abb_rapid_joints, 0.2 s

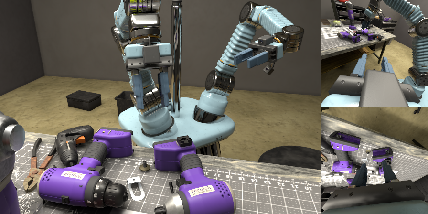R joints 6 17 -3 53 -20 85 0, 556 -435 140, 37 -10 -93, 26 97 0, 44. L joints -19 9 0 103 65 61 -101, 444 -53 158, 4 -98 -21, -100 -4 0, 45. Torso joints 250. Camera 1037 -686 366, -80 45 -40, 49 87 -1
T_ROB_R: MoveAbsJ [5.6,16.5,-2.6,52.6,-20.0,84.6,0.3], vmax, fine, tool0;
T_ROB_R: g_MoveTo 44.0;
T_ROB_L: MoveAbsJ [-18.8,8.9,0.4,103.4,64.8,60.6,-100.6], vmax, fine, tool0;
T_ROB_L: g_MoveTo 45.4;
Set_torso [249.7];

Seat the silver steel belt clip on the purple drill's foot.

T_ROB_R: MoveAbsJ [6.9,17.5,-2.9,51.8,-19.3,84.0,-0.9], vmax, fine, tool0;
